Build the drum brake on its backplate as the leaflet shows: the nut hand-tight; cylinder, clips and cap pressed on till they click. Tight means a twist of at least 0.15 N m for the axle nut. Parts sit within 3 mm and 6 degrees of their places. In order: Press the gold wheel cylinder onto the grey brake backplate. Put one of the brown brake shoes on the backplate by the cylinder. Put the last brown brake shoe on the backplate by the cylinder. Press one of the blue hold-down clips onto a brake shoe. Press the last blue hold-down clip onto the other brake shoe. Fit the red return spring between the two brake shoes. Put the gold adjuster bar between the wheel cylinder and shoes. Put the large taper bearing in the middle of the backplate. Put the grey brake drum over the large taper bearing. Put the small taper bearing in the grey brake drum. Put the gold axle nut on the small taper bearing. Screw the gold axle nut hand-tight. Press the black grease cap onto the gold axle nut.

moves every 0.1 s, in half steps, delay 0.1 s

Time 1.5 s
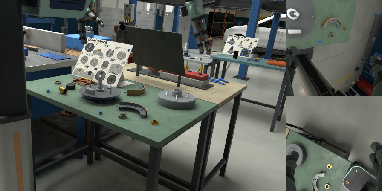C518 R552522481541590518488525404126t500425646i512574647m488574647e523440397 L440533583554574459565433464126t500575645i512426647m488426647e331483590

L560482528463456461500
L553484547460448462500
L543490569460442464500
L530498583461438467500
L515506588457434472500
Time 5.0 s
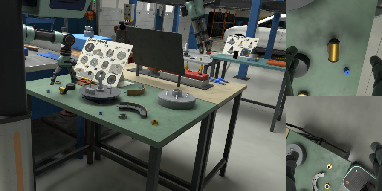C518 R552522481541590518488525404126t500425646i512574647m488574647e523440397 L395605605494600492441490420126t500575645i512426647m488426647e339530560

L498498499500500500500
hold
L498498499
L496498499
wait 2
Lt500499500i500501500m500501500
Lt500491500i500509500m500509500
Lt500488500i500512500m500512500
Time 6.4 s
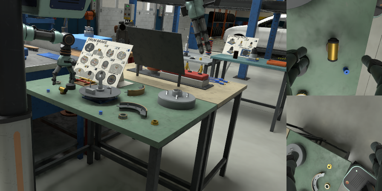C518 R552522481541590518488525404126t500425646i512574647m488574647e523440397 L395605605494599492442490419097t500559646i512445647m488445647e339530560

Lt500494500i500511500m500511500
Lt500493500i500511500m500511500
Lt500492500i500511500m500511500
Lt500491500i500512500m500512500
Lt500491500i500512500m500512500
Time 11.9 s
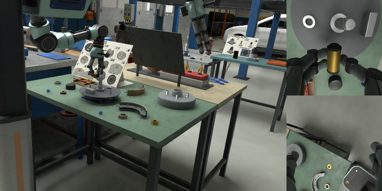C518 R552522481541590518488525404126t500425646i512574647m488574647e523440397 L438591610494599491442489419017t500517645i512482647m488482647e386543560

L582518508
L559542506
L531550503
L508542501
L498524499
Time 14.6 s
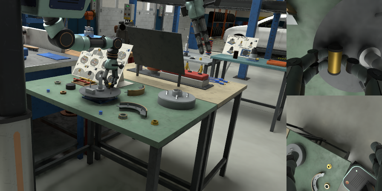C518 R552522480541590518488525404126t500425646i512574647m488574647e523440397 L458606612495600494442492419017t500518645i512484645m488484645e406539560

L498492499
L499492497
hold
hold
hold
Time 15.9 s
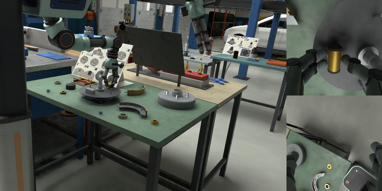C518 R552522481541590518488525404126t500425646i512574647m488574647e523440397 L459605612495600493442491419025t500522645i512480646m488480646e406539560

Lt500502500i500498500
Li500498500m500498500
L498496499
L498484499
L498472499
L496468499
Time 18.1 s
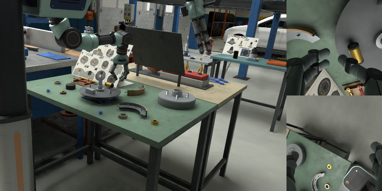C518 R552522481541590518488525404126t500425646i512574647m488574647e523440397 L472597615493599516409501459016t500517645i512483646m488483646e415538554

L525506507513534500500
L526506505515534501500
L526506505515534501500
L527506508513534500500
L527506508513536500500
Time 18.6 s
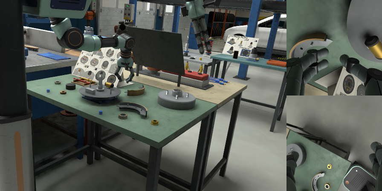C518 R552522481541590518488525404126t500425646i512574647m488574647e523440397 L480599617500596528401503490019t500519645i512482646m488482646e418538550

L528506506513536500500
L526508505514534503500
L525508507514534503500
L527506508513534500500
L527506508513536500500
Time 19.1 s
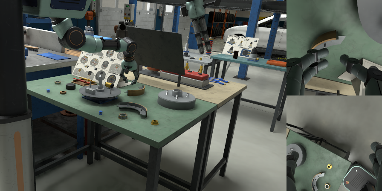C518 R552522481541590518488525404126t500425646i512574647m488574647e523440397 L488601619508592538402500522020t500519645i512482646m488482646e420537548

L527506508513536500500
L525506507513534500500
L525506507513536500500
L525506507513536500500
L524504509515534501500
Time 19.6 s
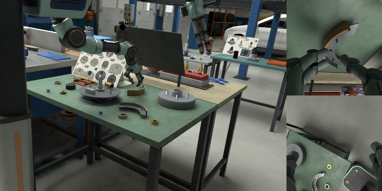C518 R552522481541590518488525404126t500425646i512574647m488574647e523440397 L495603621520588543413495549020t500519645i512482646m488482646e421537548

L524506509515534501500
L523506508513532500500
L513502505506520500500
hold
L498498499
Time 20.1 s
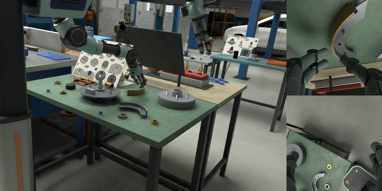C518 R552522481541590518488525404126t500425646i512574647m488574647e523440397 L502605623531583545430488571020t500519645i512482646m488482646e422536550

hold
L496502499
L497520501
L497540501
L497546501
L496538499
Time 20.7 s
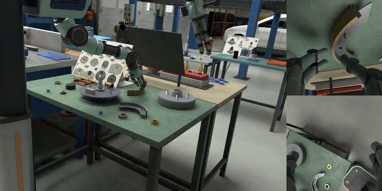C518 R552522481541590518488525404126t500425646i512574647m488574647e523440397 L502609623531583545430488571020t500519645i512482646m488482646e423534552

L496520499
hold
hold
hold
hold
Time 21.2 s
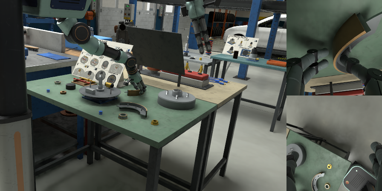C518 R552522481541590518488525404126t500425646i512574647m488574647e523440397 L502614623531583545430488571020t500519645i512482646m488482646e425532554

hold
Lt500496500i500504500m500504500
hold
hold
Lt500495500i500504500m500504500
Li500504500m500504500
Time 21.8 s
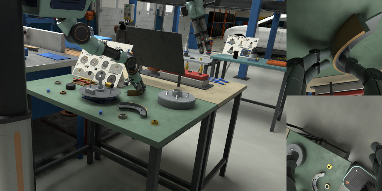C518 R552522481541590518488525404126t500425646i512574647m488574647e523440397 L502614623531583546430488571014t500516645i512486646m488486646e425532554

Lt500495500i500504500m500504500
Lt500495500i500504500m500504500
Lt500495500i500504501m500504501
Lt500494499i500504500m500504500
Lt500494499i500499500m500505500
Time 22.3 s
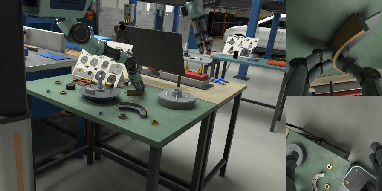C518 R552522481541590518488525404126t500425646i512574647m488574647e523440397 L502614623531583546430487571004t500512646i512490647m488491647e425532554

Lt500498499i500502499m500501499
Lt500488494i500511495m500509496
Lt500477487i500520491m500517491
Lt500470481i500525487m500524487
Lm500522488
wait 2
L494480500
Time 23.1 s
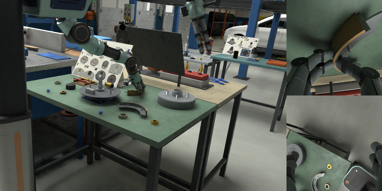C518 R552522481541590518488525404126t500425646i512574647m488574647e523440397 L502614623531583546430488571000t500509645i512492646m488494646e425532554

L487458500
L471438503
L449434501t500474484i500521489m500520489
L436440501t500472482i500523488m500522488
L438450501
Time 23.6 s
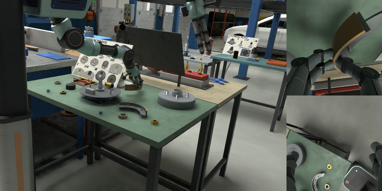C518 R552522481541590518488525404126t500425646i512574647m488574647e523440397 L496605623531584545430488571000t500509645i512492646m488494646e417539548

L446462502
L458472504
L476482502
hold
hold
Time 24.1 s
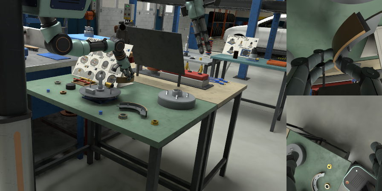C518 R552522481541590518488525404126t500425646i512574647m488574647e523440397 L484596624531584545430488571000t500509645i512492646m488494646e407544544

L497496501
hold
B494497494
L498496499503502499500 B482490482
B468482469
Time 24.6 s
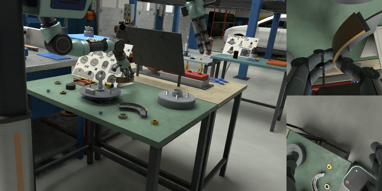C518 R552522481541590518488525404126t500425646i512574647m488574647e522440395 L484596624531584545430488571000t500509645i512492646m488494646e407544543

B457477459
B451475454
B452475454
B459478460
B470484471
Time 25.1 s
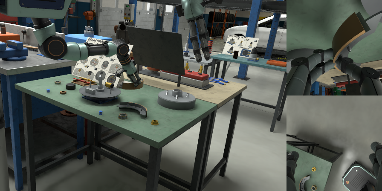C518 R542522435543589512474525407126t500425646i512574647m488574647e501441356 L497595586539583541442487581000t500509645i512492646m488494646e407545520

B486493485
hold
hold
hold
hold
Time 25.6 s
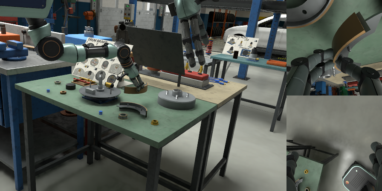C518 R537522421544590509468524408126t500425646i512574647m488574647e492439344 L500596575541583538447488584000t500509645i512492646m488494646e408544512

hold
hold
hold
hold
hold
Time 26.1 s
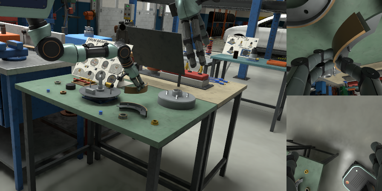C518 R537522420544590509468525408126t500425646i512574647m488574647e492441343 L500595573541583538447488584000t500509645i512492646m488494646e408544511

hold
L468494501500496500500
L437490503500492500500
L414492510500490500500
L402490514500488500500
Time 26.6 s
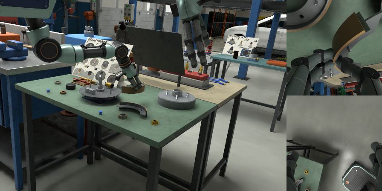C518 R538522421543590509468525408126t500425646i512574647m488574647e492440344 L495596575539583539445488582000t500509645i512492646m488494646e403546511

L397492516502486501500
L401492516502486501500
L411494513500488500500
L426496510500490500500
L453506507
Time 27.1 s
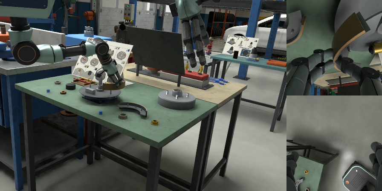C518 R537522421543590509468525408126t500425646i512574647m488574647e492440344 L470594578535583543436488576000t500509645i512492646m488494646e381549512

L475516504500496500500
L489512500
hold
L498496499502500501500
hold
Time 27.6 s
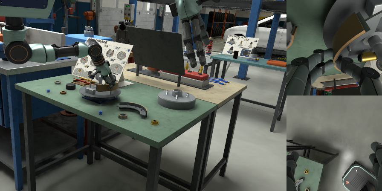C518 R537522421543590509468525408126t500425646i512574647m488574647e492440344 L463597579533584544433488573000t500509645i512492646m488494646e375549513

hold
L497506497503502499500
L495514496503502497500
L495518496
L496518499
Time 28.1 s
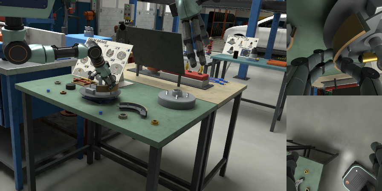C518 R537522421543590509468525408126t500425646i512574647m488574647e492440344 L463598579534583544434487574000t500509645i512492646m488494646e375549512

L498518499
L498516499
L498508499
hold
hold
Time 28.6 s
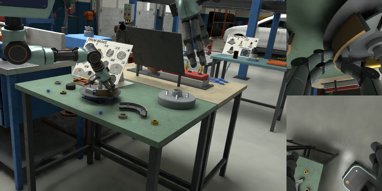C518 R537522421543590509468525408126t500425646i512574647m488574647e492440344 L463603579534583545434488574000t500509645i512492646m488494646e375549511

hold
hold
L496500499
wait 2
L497502501t500485493i500512495m500512495
Lt500499500i500501500m500501500
Lt500502500i500499500m500499500
L497502501t500503500i500497500m500497500
Lt500503499i500496499m500496499
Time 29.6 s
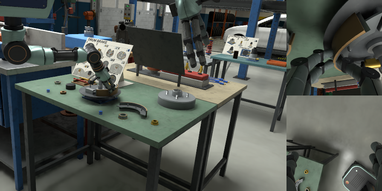C518 R537522420543590509468525408126t500425646i512574647m488574647e492440344 L463603579534582545434488574001t500510645i512491647m488493647e375549511

Lt500505500i500494500m500493500
Lt500507500
Lt500508501
Lt500507501
Lm500499500
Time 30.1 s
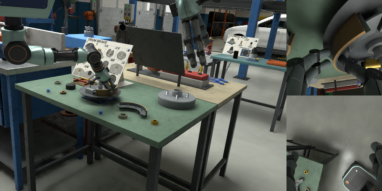C518 R537522420543590509468525408126t500425646i512574647m488574647e492440344 L463603579534582545434487574014t500516644i512485646m488486646e375549511

L497488501t500503501
L497470501
L497456501t500498501
L498458499t500496500
L498470499
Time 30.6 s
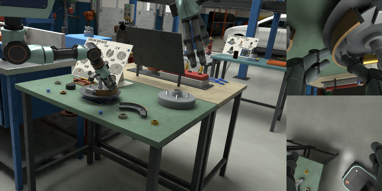C518 R537522420543590509468525408126t500425646i512574647m488574647e492440344 L463598579534582545434487574019t500521646i512485647m488485646e374549512

hold
hold
hold
L508500496490486499500t500502500i500497500m500497500
L515502493482474496500
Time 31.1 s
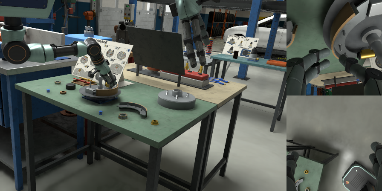C518 R537522420543590509468525408126t500425646i512574647m488574647e492440344 L463595579534583545434487574015t500517646i512485647m488485646e374549512

L520504492478468496500
L520504492476468496500i500499500
L520502492476468496500
L517502493476468496500
L517502493476468496500
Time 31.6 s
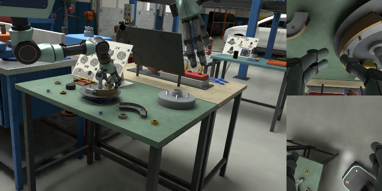C518 R538522420543590509468525408126t500425646i512574647m488574647e492440344 L467596577527589538418501557020t500519646i512482647m488482646e385549514

L518504492476468496500
L518504492476468496500
L517504493478468496500
L517504493478468496500
L518504492477468494500
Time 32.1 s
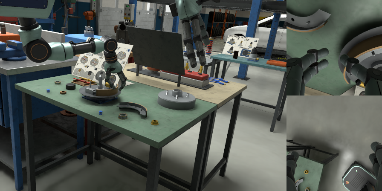C518 R537522420543590509468525408126t500425646i512574647m488574647e492440344 L473598575520595524404514525020t500519646i512482647m488482647e393547519

L515502493477468494500
L515504493476468496500
L517504493476470496500
L517504493478470496500
L515504493478468496500
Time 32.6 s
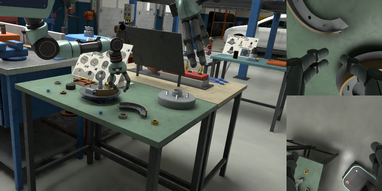C518 R537522420543590509468525408126t500425646i512574647m488574647e492440344 L478599572520598508402520493020t500519646i512482647m488482647e400544524

L515504493477468494500
L515504493477468494500
L517502493476468496500
L517504493476468496500
L517504493477468494500
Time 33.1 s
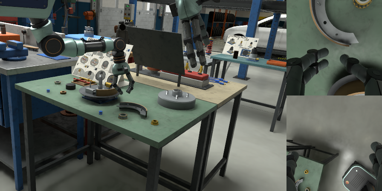C518 R537522420543590509468525408126t500425646i512574647m488574647e492440344 L483601570523597494410519460020t500519646i512482647m488482647e404542528

L515504493476468496500
L515504493478468496500
L515504493478468496500
L516504491477468494500
L515504493477468494500
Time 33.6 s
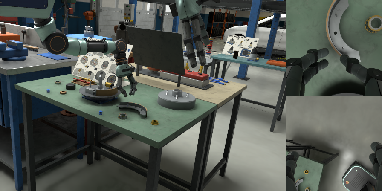C518 R537522421543590509468525408126t500425646i512574647m488574647e492440344 L488603568530594481427510433020t500519646i512482647m488482647e406539532

L516506491476468496500
L516504491478468496500
L515504493479468494500
L513504492477468494500
L513504492479472494500
